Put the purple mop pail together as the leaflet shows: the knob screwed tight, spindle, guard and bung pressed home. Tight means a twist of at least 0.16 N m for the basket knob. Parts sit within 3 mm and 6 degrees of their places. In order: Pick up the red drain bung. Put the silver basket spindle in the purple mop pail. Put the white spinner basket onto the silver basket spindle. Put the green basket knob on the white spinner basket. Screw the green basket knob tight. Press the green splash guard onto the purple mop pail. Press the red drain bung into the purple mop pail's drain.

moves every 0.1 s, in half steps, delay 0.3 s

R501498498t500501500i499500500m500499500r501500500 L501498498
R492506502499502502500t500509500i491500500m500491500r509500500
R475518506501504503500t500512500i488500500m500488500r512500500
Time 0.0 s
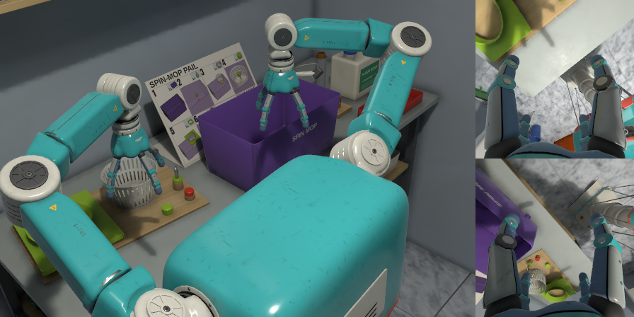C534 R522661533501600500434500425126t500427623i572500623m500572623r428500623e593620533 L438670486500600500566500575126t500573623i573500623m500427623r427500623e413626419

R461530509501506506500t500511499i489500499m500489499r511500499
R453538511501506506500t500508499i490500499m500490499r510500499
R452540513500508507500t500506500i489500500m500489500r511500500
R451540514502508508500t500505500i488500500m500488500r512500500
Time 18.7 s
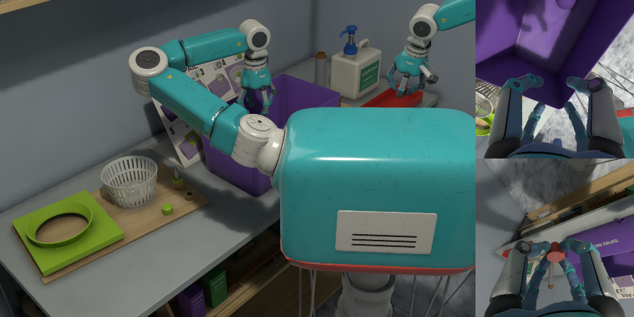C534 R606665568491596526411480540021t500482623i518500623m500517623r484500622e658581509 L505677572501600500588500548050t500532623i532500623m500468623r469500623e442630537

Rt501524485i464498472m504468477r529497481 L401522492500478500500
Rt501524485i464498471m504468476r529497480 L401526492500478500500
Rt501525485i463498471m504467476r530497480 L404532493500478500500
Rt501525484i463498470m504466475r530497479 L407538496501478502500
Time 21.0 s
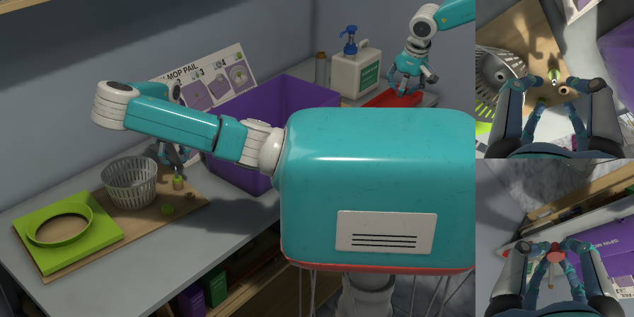C534 R606665568491596527411480540021t500483622i518500623m500517622r484500622e658581509 L446711568500600500555500584050t500532623i532500623m500468623r469500623e430632502

Rt501528481i460498465m504463470r534497474 L498538501t500495500i496500500m500504500r506500500
Rt501528481i460498465m504463470r534497474 L500536500502500499500t500495500i496500500m500504500r506500500
Rt501528481i460498465m504463469r534497474 L500532500t500495500i496500500m500504500r506500500
Rt501528481i460498465m504463469r534497474 L499528498t500495500i496500500m500504500r506500499
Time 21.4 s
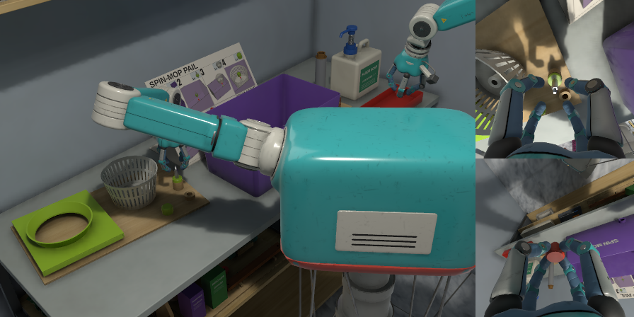C534 R606665568491596527411480540021t500483622i518500623m500517622r484500622e658581509 L445718569500600500555500584046t500529623i530500623m500470623r472500623e429633505

Rt501528481i460498465m504463470r534497474 L499518498t500495500i496500500m500504500r506500499
Rt501528481i460498465m504463470r534497474 Lt500495500i496500500m500504500r505500500
Rt501528481i460498465m504463470r534497474 Lt500495500i496500500m500504500r504500500
Rt501528481i460498465m504463470r534497474 L502498499t500495500i496500500m500504500r504500500
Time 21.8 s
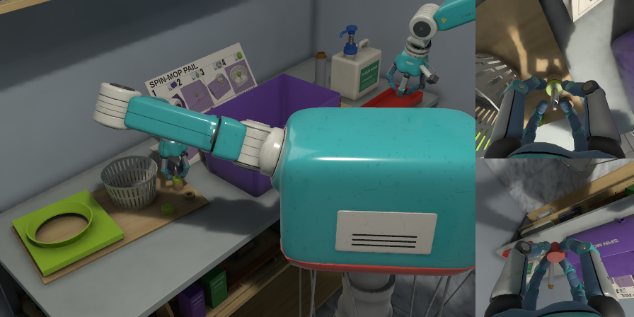C534 R606665568491596527411480540021t500483622i518500623m500517622r484500622e658581509 L445726569501600500555500584035t500523623i525500623m500475623r479500623e429635508

Rt501528481i460498465m504463470r534497474 Lt500495500i496500500m500504500r505500500
Rt501528481i460498465m504463470r534497474 Lt500495500i496500500m500504500r505500500
Rt501528481i460498465m504463470r534497474 Lt500495500i496500500m500504500r505500500
Rt501528481i460498465m504463470r534497474 Lt500495500i496500500m500504500r505500500
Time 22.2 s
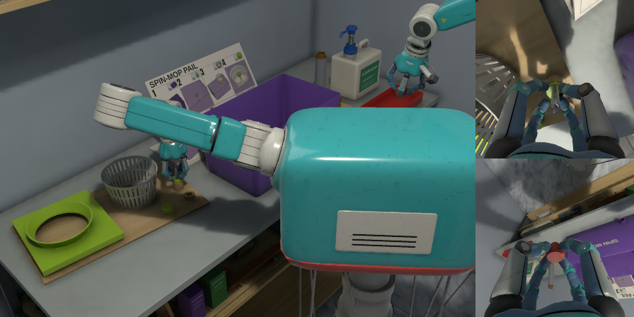C534 R606665568491596527411480540021t500483622i518500623m500517622r484500622e658581509 L445727569500600500555500584025t500517623i521500623m500479623r484500623e429636508

Rt501528481i460498465m504463470r534497474 Lt500495500i495500500m500505500r502500500
Rt501528481i460498465m504463470r534497474 Lt500500499i495500500m500505500r500500499
Rt501528481i460498465m504463470r534497474 Lt500501499i495500500m500505500
Rt501528481i460498465m504463470r534497474 Li495500500m500501500
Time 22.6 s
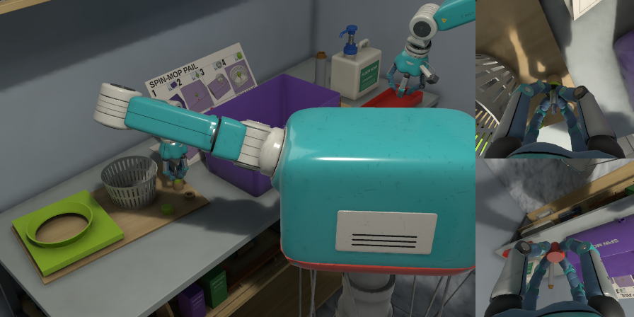C534 R606665568491596527411480540021t500483622i518500623m500517622r484500622e658581509 L445727569501600500555500583013t500510623i516500623m500484623r489500624e429636508

Rt501528481i460498465m504463470r534497474 Lt500499499i498500499m500502499r502500499
Rt501528481i460498465m504463470r534497474 Lt500490495i487500493m500513493r514500493
Rt501528481i460498465m504463470r534497474 Lt500484491i479500486m500522486r523500486
Rt501528481i460498465m504463470r534497474 L500498500t500485491i479500485m500522485r522500485
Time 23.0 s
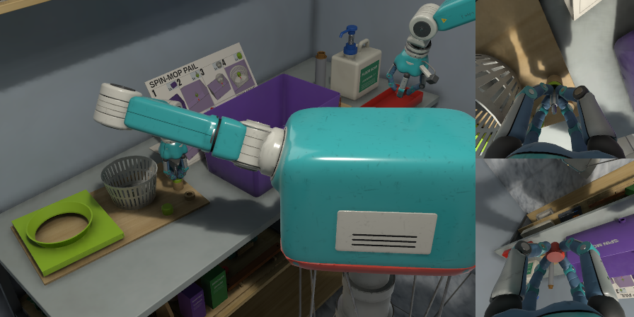C534 R606665568491596527411480540021t500483622i518500623m500517622r484500622e658581509 L445727569500600500555500583011t500511623i512500624m500488624r488500623e429636508

Rt501528481i460498465m504463470r534497475 Li479500486m500522486
Rt501528481i460498465m504463470r534497475 L500498500i479500485m500523485r522500485
Rt501528481i460498465m504463470r534497475 Lt500486491i478500485
Rt501528481i460498465m504463470r534497475 Lt500485491m500524484r523500485
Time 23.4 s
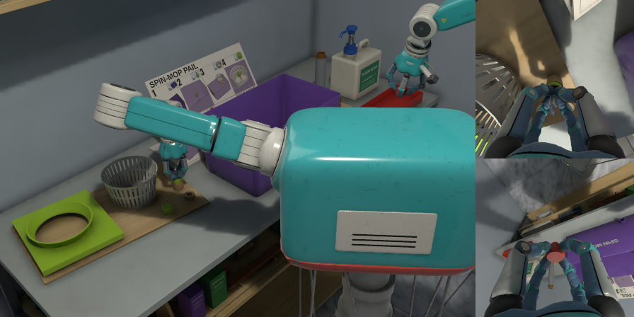C534 R606665568491596527411480540021t500483622i518500623m500517622r484500622e658581509 L445728569500600500555500584007t500509622i510500623m500489623r490500622e429636509

Rt501528481i460498465m504463470r534497475 L500492500t500485490i477500484r524500484
Rt501528481i460498465m504463470r534497475 L500472500t500484490m500525483r524500483
Rt501528481i460498465m504463470r534497475 L499448498i476500483m500526482r525500482
Rt501528481i460498465m504463470r534497475 L501428497
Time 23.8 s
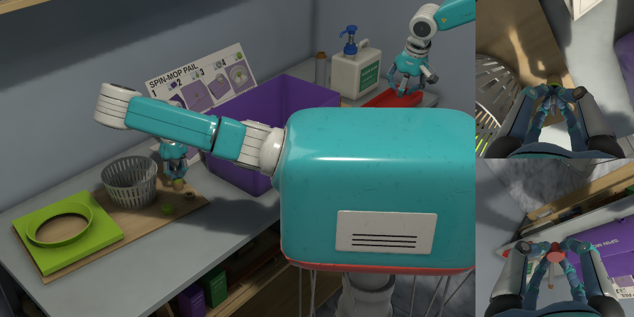C534 R606665568491596527411480540021t500483622i518500623m500517622r484500622e658581509 L445728569500600500555500584006t500508622i510500622m500489622r491500622e429636509

Rt501528481i460498465m504463470r534497475 L504416500t500482487i474499480m500528479r527499479
Rt501528481i460498465m504463470r534497475 L508406503t500481487i472499479m500529478r528499478
Rt501528481i460498465m504463470r534497475 L512398508r528499478
Rt501528481i460498465m504463470r534497475 L523396514i473499479r528499478
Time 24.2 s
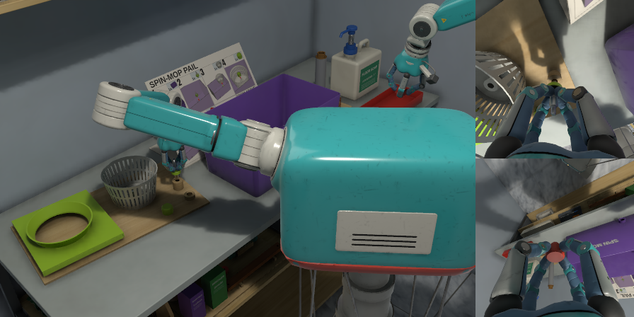C534 R606665568491596527411480540021t500483622i518500623m500517622r484500622e658581509 L445718569500600500555499583006t500508622i510500622m500489622r491500622e429633505

Rt501528481i460498465m504463470r534497475 L534400523i473499479r528499478
Rt501528481i460498465m504463470r534497475 L546408530
Rt501528481i460498465m504463470r534497475 L558420538
Rt501528481i460498465m504463470r534497475 L567436545
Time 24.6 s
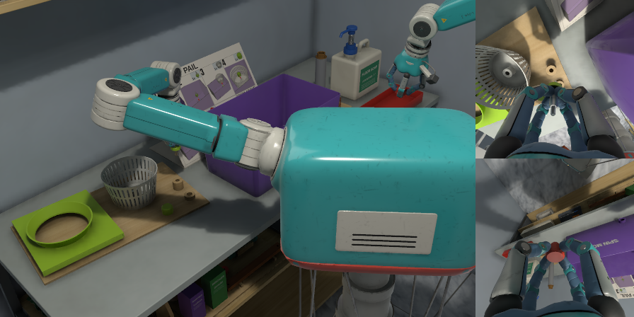C534 R606665568491596527411480540021t500483622i518500623m500517622r484500622e658581509 L447700571500600501555499584006t500508622i510500622m500489622r491500622e430630501

Rt501528481i460497465m504463470r534497475 L578450549
Rt501528481i460497465m504463470r534497475 L584466553e526508591
Rt501528481i460497465m504463470r534497475 L589480555e536506593
Rt501528481i460497465m505463470r534497475 L589492555i473499479m501530477r528499478e541508591
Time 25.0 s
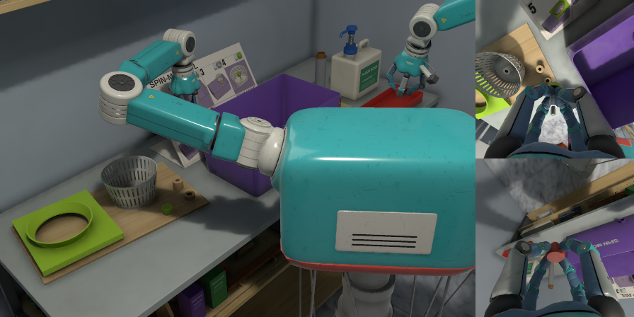C534 R606665568491596527411480540021t500483622i518500623m500517622r484500622e658581509 L460680580500600500555500584006t500508622i510500622m500489622r491500622e431632513

Rt501528481i460497465m505463470r534497475 L591500555i473499479m501530477r528499478e547512589
Rt501528481i460497465m505463470r534497475 L591508555i473498479m501530477r528499478e553510584
Rt501528481i460497465m505463470r534497475 L590516553i473498479m501530477r528498478
Rt501528481i460497465m505463470r534497475 L589522551i473498479m501530477r528498478
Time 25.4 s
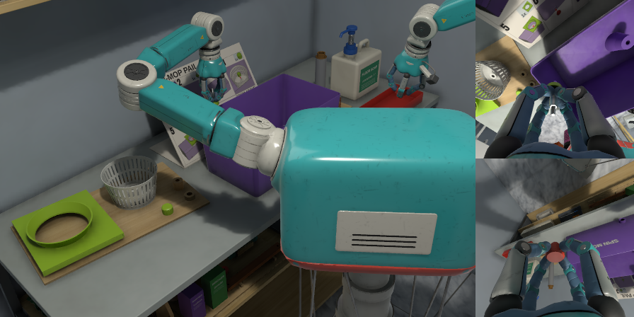C534 R606665568491596527411480540021t500483622i518500623m500517622r484500622e658581509 L477675590500600500555500584006t500508622i510500622m500489622r491500622e438634533

Rt501528481i460497465m505463470r534497475 L589526549i473498479m501530477r528498478
Rt501528481i460497465m505463470r534497475 L588532547i473498479m501530477r528498478
Rt501528481i460497465m505463470r534497475 L587538545i473498479m501530477r528498478
Rt501528481i460497465m505463470r534497475 L584542544i473498480m501530477r528498478
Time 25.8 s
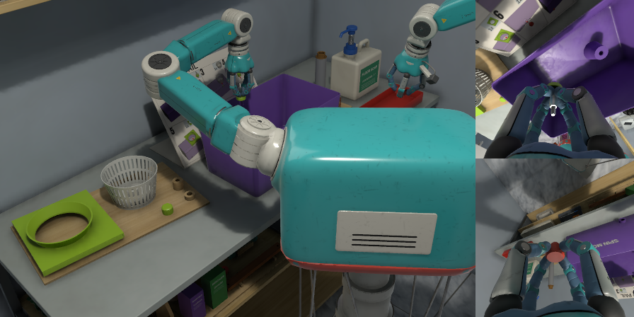C534 R606665568491596527411480540021t500483622i518500623m500517622r484500622e658581509 L499679604500600500555500584006t500508622i510500622m500489622r491500622e450637551

Rt501528481i460497465m505463470r534497475 L581548541i473498480m501530477r528498478
Rt501528480i460497465m505463470r534497475 L572556536i473498480m501530477r528498478
Rt501528480i460497465m505463470r534497475 L560556529i473498480m501530477r528498478
Rt501528481i460497465m505463470r534497475 L540548518i473498480m501530477r528498478
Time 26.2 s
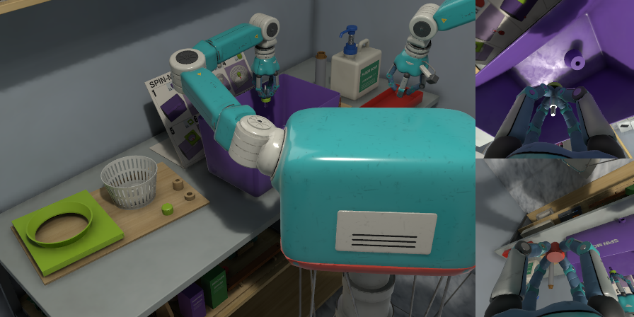C534 R606665568491596527411480540021t500483622i518500623m500517622r484500622e658581509 L518688615500600500555500584006t500508622i510500622m500489622r491500622e466641564

Rt501528481i460497465m505463470r534497475 L521534508i473498480m501530477r528498478
Rt501528481i460497465m505464470r534497475 L507516501i473498480m501530477r528498478
Rt501528480i460497465m505464470r534497475 L502502499i473497480m501530477r528498478
Rt501528480i460497465m505464470r534497475 Li473497480m501530477r528498478
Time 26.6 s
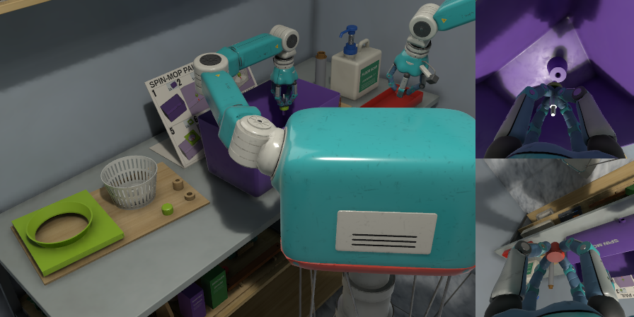C534 R606665569491596526411480540021t500483622i518500623m500517622r484500622e658581509 L530699621500600500555500583006t500508622i510500622m500489622r491500622e479648570

Rt501528480i460497465m505464470r534497475 Li473497480m501530477r528497478
Rt501528481i460497465m505464471r534497475 Li473497480m501530477r528497478
Rt501528481i460497465m505464470r534497475 Li473497480m501530477r528497478
Rt501528481i460497465m505464471r534497475 Li473497480m501530477r528497478
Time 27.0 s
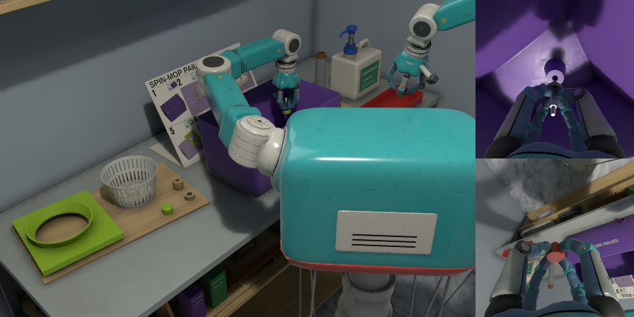C534 R606665568491596526411480540021t500483622i518500623m500517622r484500622e658581509 L532702622500600500555500583006t500508622i510500622m500489622r491500622e480649571

Rt501528480i460497465m505464470r533497475 Li473497480m501530477r528497478
Rt501528480i460497465m505464470r533497475 Li473497480m501530477r528497478
Rt501528481i460497465m505464471r533497475 Li473497480m502530477r528497478
Rt501528481i460497465m505464471r533497475 Li473497480m502530477r528497478
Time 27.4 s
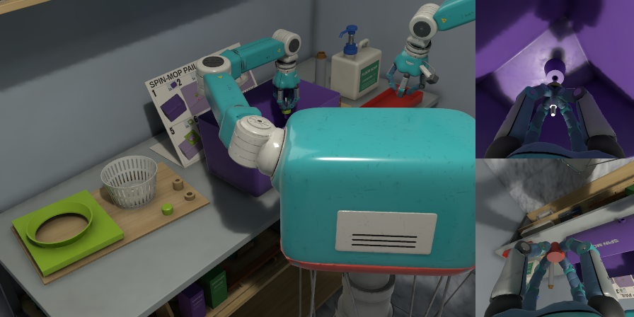C534 R606665568491596526411480540021t500483622i518500623m500517622r484500622e658581509 L532702622500600500555500583006t500508622i510500622m500489622r491500622e479649571

Rt501528481i460497465m505464471r533497475 Li473497480m502530477r528497478
Rt501528481i460497465m505464471r533497475 Li473497480m502530476r528497477
Rt501528480i460497465m505464470r533497475 L501496497i473497480m502530476r528497477
Rt501528480i460497465m505464470r533497475 Li473497480m502530476r528497478
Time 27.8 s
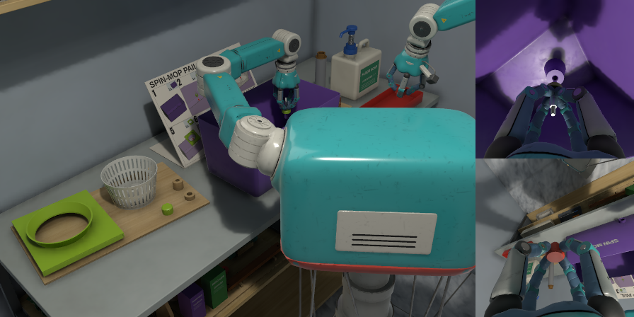C534 R606665568491596526411480540021t500483622i518500623m500517622r484500622e658581509 L532702622500600500555500583006t500508622i510500622m500489622r491500622e479649571

Rt501528481i460497465m505464471r533497475 Li473497480m502530476r528497478
Rt501528481i460497465m505464471r533497475 L500510496t501482487i473497480m502530476r528497478
Rt501528481i460497465m505464471r533497475 L502530490i473497480m502530477r528497478
Rt501528480i460497465m505464470r533497475 L502538490498500501500i473497480m502530477r528497478
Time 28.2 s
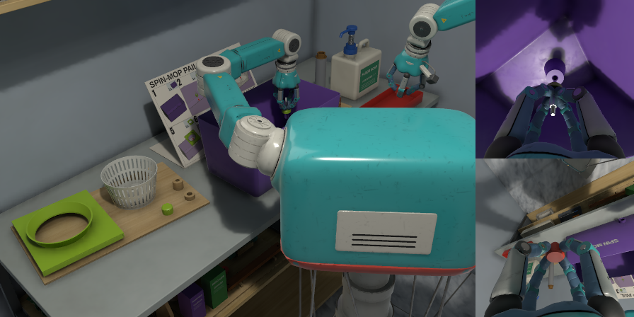C534 R606665568491596526411480540021t500483622i518500623m500517622r484500622e658581509 L532702622500600500555500584006t500508622i510500622m500489622r491500622e479649571

Rt501528480i460497465m505464470r533497475 L503534492t501482488i473497480m502530477r528497478
Rt501528481i460497465m505464471r533497475 L502526495t501482488i473497480m502530477r528497478
Rt501528481i460497465m505464471r533497475 L500522496t501482488i473497480m502530477r528497478
Rt501528481i460497465m505464471r533497475 L499524498t501482488i473496480m502530477r528497478
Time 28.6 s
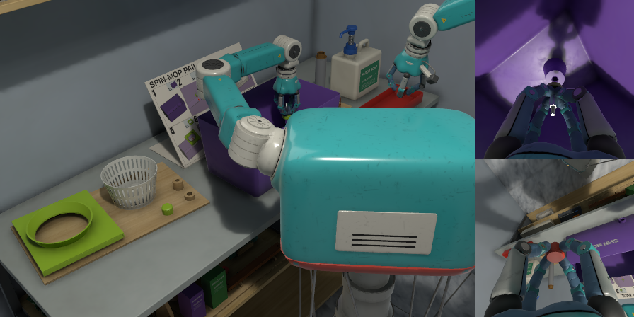C534 R606665568491596526411480540021t500483622i518500623m500517622r484500622e658581509 L532708620500600500555500583006t500508622i510500622m500489622r491500622e479652571

Rt501528480i460497465m505464471r533497475 L502528499i473496479m502530476r528497478
Rt501528480i460497465m505464471r533497475 L502530499i473496479m502530476r528497478
Rt501528481i460497465m505464471r533497475 L499528498t501482488i473496480m502530477r528497479
Rt501528481i460497465m505464471r533497475 L499524498t501482488i473496480m502530477r528496478
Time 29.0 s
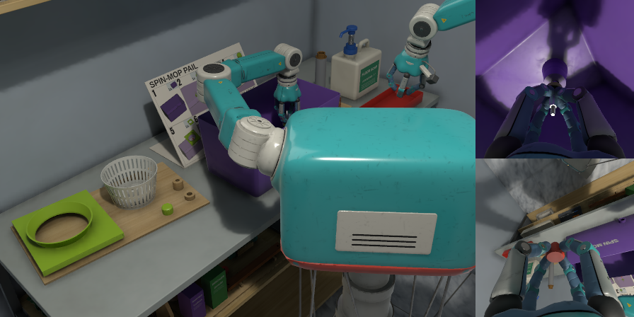C534 R606665568491596526411480540021t500483622i518500623m500517622r484500622e658581509 L533714620500600500555500583006t500508622i510500622m500489622r491500622e479655571

Rt501528481i460497465m505464471r533497475 L499528498t501482488i474496481m502529478r528496478
Rt501528480i460497465m505464471r533497475 L499530498t500481487i472500479m500529479
Rt501528480i460497465m505464471r533496475
Rt501528480i460497465m505464471r533496475 L498530501
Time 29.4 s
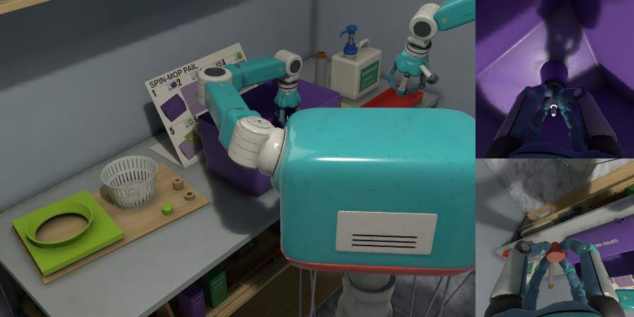C534 R606665568491596527411480540021t500483622i518500623m500517622r484500622e658581509 L533718620500600500555500583006t500508622i510500622m500489622r491500622e479657571

Rt501528481i460497465m505464471r533496475
Rt501528481i460497465m505464471r533496475
Rt501528480i460497465m505464471r533496475
Rt501528480i460497465m505464471r533496475
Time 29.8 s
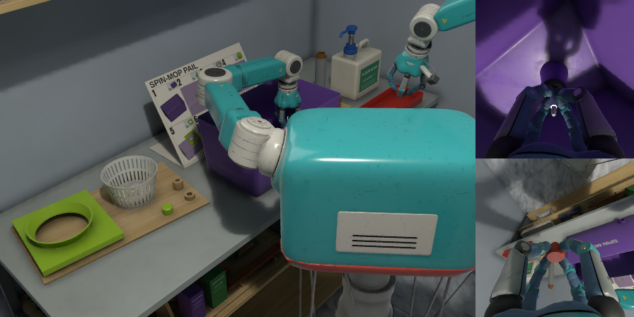C534 R606665568491596527411480540021t500483622i518500623m500517622r484500622e658581509 L533719620500600501555500583006t500508622i509500622m500489622r491500622e480657571

Rt501528480i460497465m505464471r533496475 L499522498
Rt501528481i460497465m505464471r533496476 L499510498
Rt501528481i460497465m505464471r533496476 L499502498
Rt501528480i460497465m505464471r533496475 L501492497
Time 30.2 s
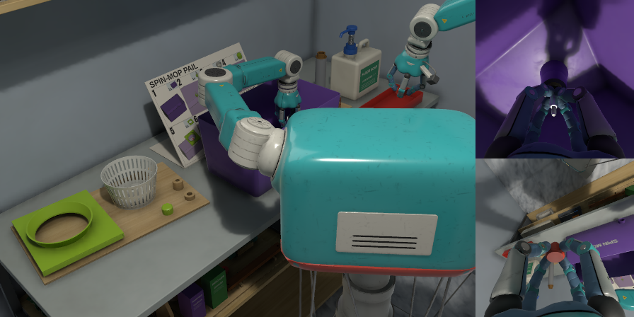C534 R606665568491596527411480540021t500483622i518500623m500517622r484500622e658581509 L533719620500600500555500583006t500508622i509500622m500489622r491500622e480657571

Rt501528480i460497465m505464471r533496475 L501488497
Rt501528480i460497465m505464471r533496475
Rt501528481i460497465m505464471r533496476
Rt501528481i460497465m505464471r533496476 L499490498
